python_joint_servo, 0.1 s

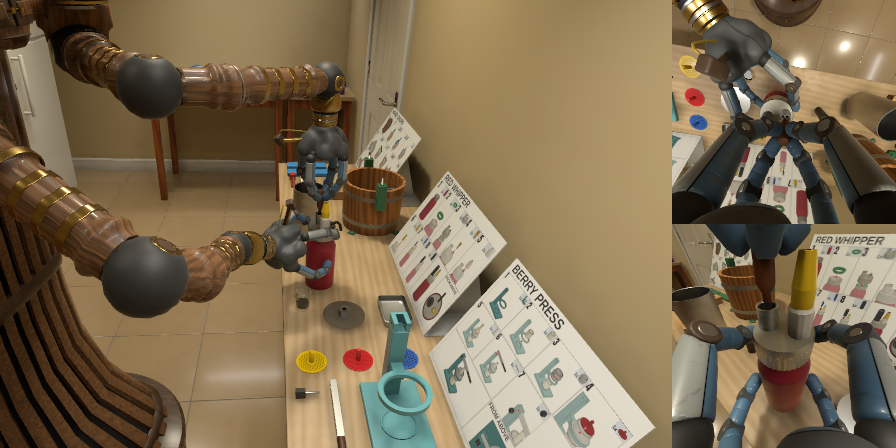R joints 27 71 -123 107 152 40 59, 670 175 128, 62 71 -32, 38 -64 -67, 96, tips 0 -59 178, 58 1 178, 5 57 178, -56 -6 178. L joints -54 92 94 106 -90 -86 -78, 669 198 268, 0 -1 -100, -90 44 0, 13, tips 0 16 178, 16 0 178, 1 -16 178, -16 0 178. Torso joints 395. Base. Camera 725 -922 783, -1 88 -47, 100 4 6
right.servo_j([0.468, 1.231, -2.138, 1.859, 2.652, 0.705, 1.025])
right.gripper.move(0.096)
right.move_thumb(0.000, -0.059, 0.178)
right.move_index(0.058, 0.001, 0.178)
right.move_middle(0.005, 0.057, 0.178)
right.move_ring(-0.056, -0.006, 0.178)
left.servo_j([-0.942, 1.597, 1.637, 1.846, -1.572, -1.505, -1.361])
left.gripper.move(0.013)
left.move_thumb(0.000, 0.016, 0.178)
left.move_index(0.016, 0.000, 0.178)
left.move_middle(0.001, -0.016, 0.178)
left.move_ring(-0.016, 0.000, 0.178)
torso.move(0.395)
base.move(0.000, 0.000, 0.000)

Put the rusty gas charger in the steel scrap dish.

right.servo_j([0.472, 1.221, -2.137, 1.856, 2.632, 0.704, 1.028])
right.gripper.move(0.081)
right.move_thumb(0.002, -0.039, 0.173)
right.move_index(0.030, -0.017, 0.168)
right.move_middle(-0.017, 0.030, 0.168)
right.move_ring(-0.030, 0.017, 0.168)
left.servo_j([-0.923, 1.671, 1.608, 1.835, -1.618, -1.544, -1.372])
left.gripper.move(0.000)
left.move_thumb(0.000, 0.009, 0.174)
left.move_index(0.003, -0.001, 0.171)
left.move_middle(0.000, -0.005, 0.172)
left.move_ring(-0.003, 0.000, 0.171)
torso.move(0.394)
